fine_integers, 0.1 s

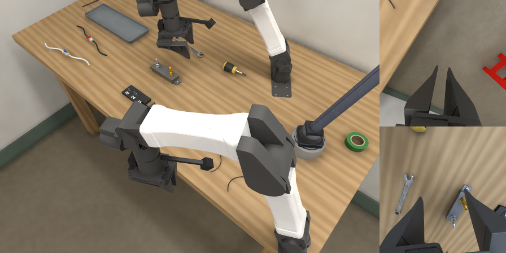R 398 -297 118, -9 -3 -100, 3 100 -4, 75. L 371 225 103, 0 5 -100, 13 99 5, 18. Camera 251 514 773, 12 -58 -81, -99 -14 -5
39768,-29701,11805,-472,-30542,534,7500,37117,22507,10277,-1967,-31275,-728,1832

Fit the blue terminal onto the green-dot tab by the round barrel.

39766,-29704,11805,-473,-30542,534,7500,35606,18773,9915,-2335,-31394,-814,1832
